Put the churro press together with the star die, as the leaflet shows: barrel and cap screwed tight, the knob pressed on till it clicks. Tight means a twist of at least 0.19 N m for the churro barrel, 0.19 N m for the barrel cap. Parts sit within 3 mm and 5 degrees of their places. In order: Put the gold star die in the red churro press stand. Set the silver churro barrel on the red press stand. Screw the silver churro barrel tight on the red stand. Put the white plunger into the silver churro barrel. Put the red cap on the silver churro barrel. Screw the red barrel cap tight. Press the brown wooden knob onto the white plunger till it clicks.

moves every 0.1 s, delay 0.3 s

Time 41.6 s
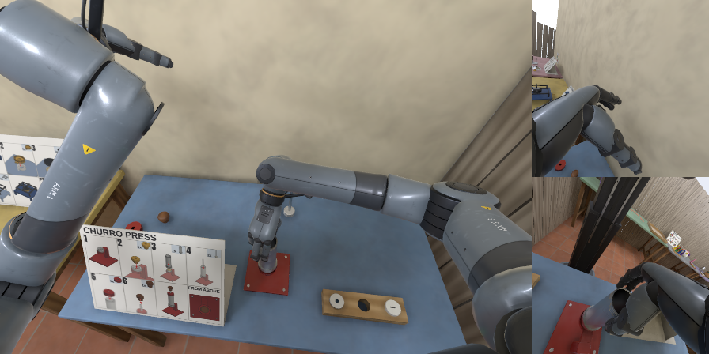C547 R501654331499600500479500402061t517508624i527585625m506585624r487540566e574583310 L445539363533551580589513455096t517513622i529394624m506393625r482393621e407590281

hold
hold
hold
hold
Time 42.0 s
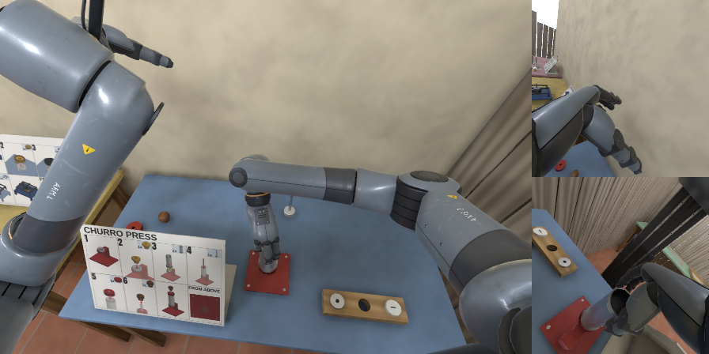C547 R501653332499600500518500402061t517508624i527585625m506585624r487540566e566582314 L445539363533550580589513455096t517513622i529394624m506393625r482393621e407590281

Rt500503500i500498500m500497501
Rt500505500i500496500m500495501
Rm500495500
Rt500499500i500496500m500494500
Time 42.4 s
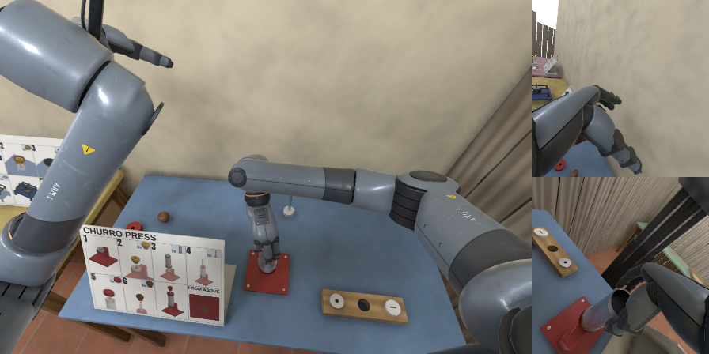C547 R501653332500600500518500402058t517509624i527584625m506584625r487540566e566582314 L445539363533551580589513455096t517513622i529394624m506393625r482393621e407590281

Rt500499500i500495500m500494500
Ri500495500m500495500
Ri499494500m500494500
Ri499494500m500494500
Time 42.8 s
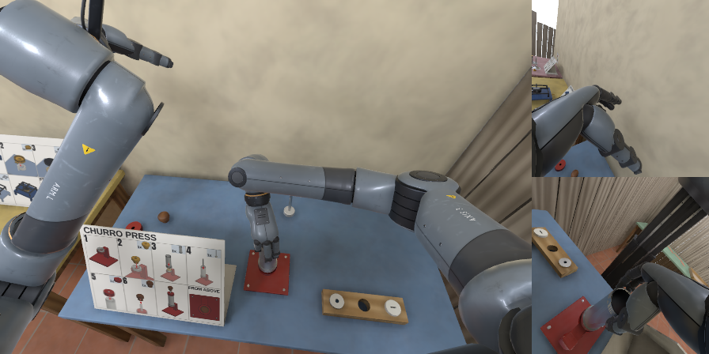C547 R501653332500600500518500402052t517510624i526579625m506577625r487540566e566582314 L445539363533551580589513455096t517513622i529394624m506393625r482393621e407590281

R500500500500506500500i499494500m500499500
R499501500500526500500t500506500i500497499m500497499e517501495
R498501500500547500500t501518498i499493498m500492497r500500498
R498500500500556500500t502529495i499487496m500487495r500500497
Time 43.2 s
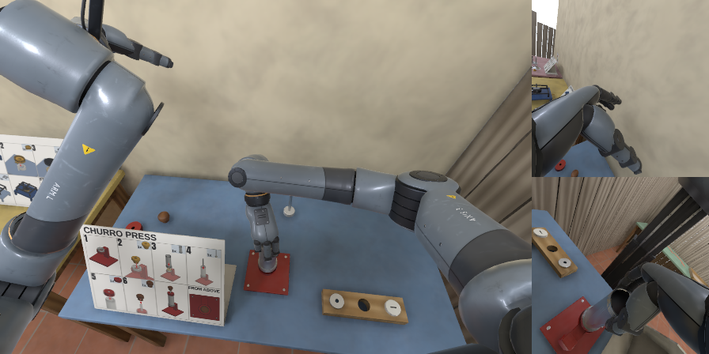C547 R501653332500600500515500401048t517509624i526573625m506573625r487540566e566582314 L445539363533550580589513455096t517513622i529394624m506393625r482393621e407590281

R498500500500558500500t502530494i499486496m500487495
R498500500501558500500t503531494i499484496m500485495r500500497e545502475
R498500500501558500500r500500497
R498500501501556501500r500500497
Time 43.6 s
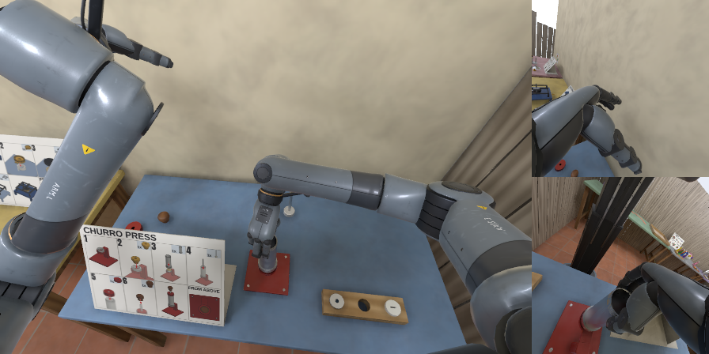C547 R500654331501600500443500418043t516512623i526572624m506572624r487540564e581584306 L445539363533551580588513455096t517513622i529394624m506393625r482393621e406590281

R498500502501554501500r500500497
R498500502501552501500
R498501501501550501500i499485497m500486496r500501497e512528462
R498501501501551501500
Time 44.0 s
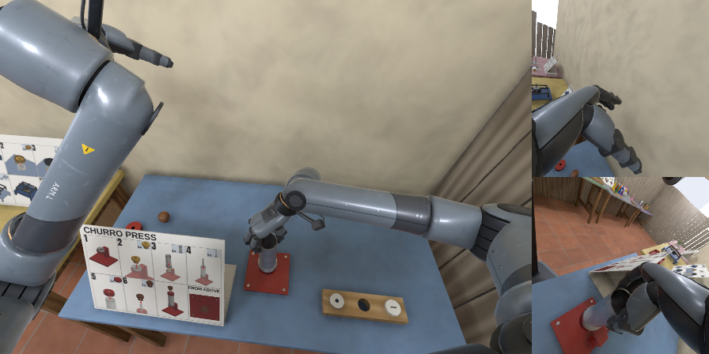C547 R499654333501600500400501497043t516512624i526572624m506571624r487540560e597585295 L445539363533550580588513455096t517513622i529394624m506393625r482393621e407590281

R498501501501553500500
R498501502501556500500r500501499
R499501502501558500500
R499501502501559499500
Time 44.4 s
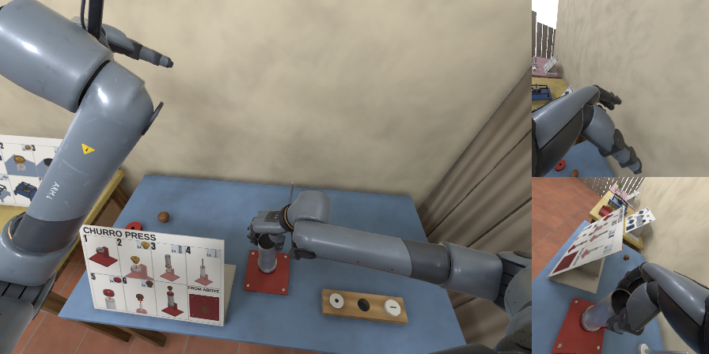C547 R499654333500600499420500560043t516511624i526571625m506571624r487541557e597600278 L445539363533551580588513455096t517513622i529394624m506393625r482393621e406590281

R499501502501558499500
R500501501501558499500e439526485
R500501501501559499500
R499501501500546498500t506532493r500501500
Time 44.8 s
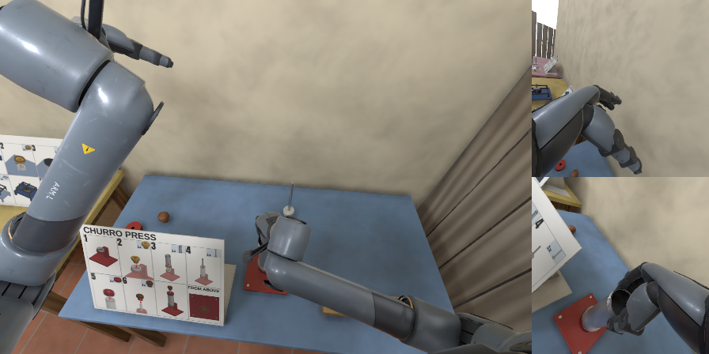C546 R499654335499600500492500600043t515511624i526571625m506571624r487542557e578618263 L445539363533550580589513455096t517513622i529394624m506393625r482393621e406590282

R498501500500522499500
R498501500500506499500
hold
hold
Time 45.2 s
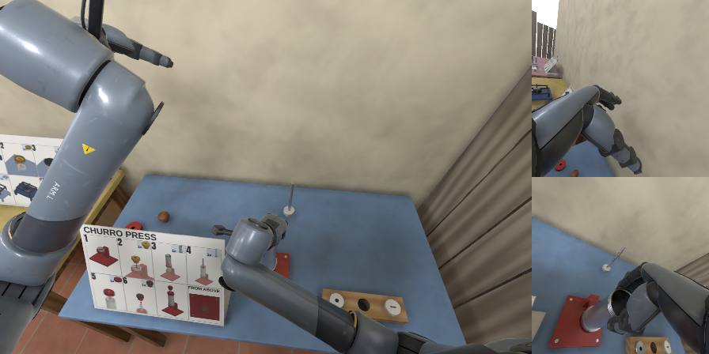C546 R501654335500600500552500585043t514512623i526571625m506571625r486543557e559623260 L445539363533550580589513455096t517513622i529394624m506393625r482393621e407590281

R500500501500500500500
hold
hold
hold
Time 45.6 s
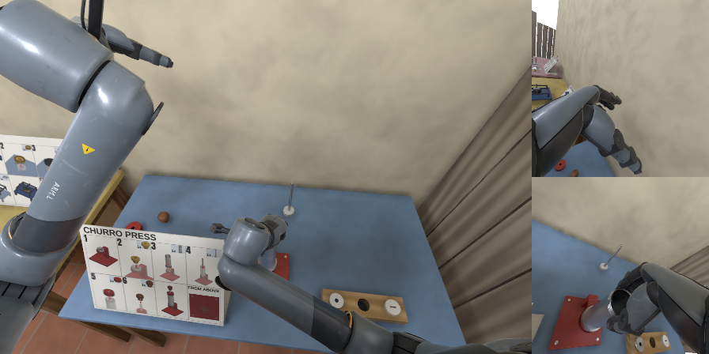C546 R501654335500600500553500585043t516511623i526571625m506571625r486543557e559623260 L445539363533550580589513455096t517513622i529394624m506393625r482393621e407590281

R498501501500499500500t503519497i499491498m500491497
R497501501500498500500t500503500i500498500m500498500
Rt500499500i500501500m500501500
R497501501499494499500t500499500i500502500m500502500
